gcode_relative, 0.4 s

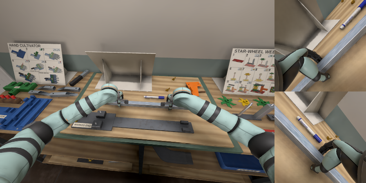R 574 -142 29, 0 -1 -100, 100 1 0, 42, tips 13 12 104, 18 67 105, 4 68 105. L 571 158 30, 0 -1 -100, -100 0 0, 44, tips 13 -12 104, 18 -68 106, 4 -68 105. Base. Head 5 38. Camera 135 8 554, 72 7 -69, 9 -100 -1

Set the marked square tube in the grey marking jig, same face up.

T1 G91 G1 X0.0 Y0.0 Z0.0 A0.0 B0.0 C0.0 S33.7
T1 M100 (thumb) -0.1 4.6 0.0
T1 M100 (index) 0.0 -5.1 -0.1
T1 M100 (middle) 0.0 -5.0 0.3
T2 G91 G1 X0.0 Y0.5 Z-0.3 A0.0 B0.0 C0.0 S34.0
T2 M100 (thumb) -0.1 -4.6 0.0
T2 M100 (index) 0.0 6.2 0.0
T2 M100 (middle) 0.0 5.4 0.3
